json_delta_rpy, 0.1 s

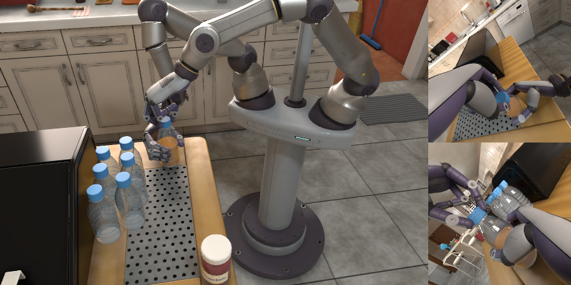R 499 -229 893, 33 94 -9, 94 -33 0, 34, tips 16 26 136, 25 77 137, 5 75 137, -14 80 133. L 492 -252 978, -2 -2 -100, -73 69 0, 23, tips 21 -31 137, 24 -71 138, 6 -69 137, -11 -28 70. Camera 1101 208 1491, -70 -35 -62, -44 90 -1

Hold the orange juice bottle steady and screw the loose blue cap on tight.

{"right": {"grip": 0.19}, "left": {"grip": 0.08, "thumb": {"thumb_x": -1.5, "thumb_y": -0.1, "thumb_z": 0.9}, "middle": {"middle_x": 0.0, "middle_y": -0.5, "middle_z": 1.4}}}
